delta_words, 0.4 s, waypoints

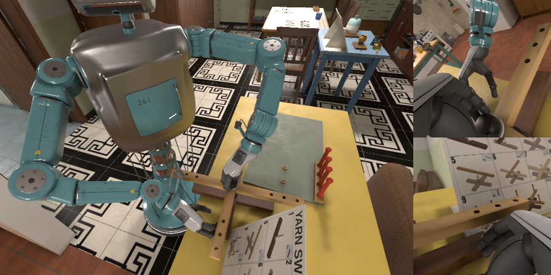R -10 647 291, 62 72 30, 45 -1 -89, 39, tips 15 20 124, 21 74 125, 4 74 125. L 64 572 381, 0 100 0, 69 0 72, 28, tips 15 -25 124, 21 -68 126, 4 -67 125. Base. Camera 678, -3 69 72, 100 4 0

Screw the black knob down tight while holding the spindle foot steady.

R left 1 down 4 tipleft 1 close 1t500500500i499500500m500500500 L right 1 down 1 away 1 cw 21 close 15t501487497i500510497m500503499 B500500500
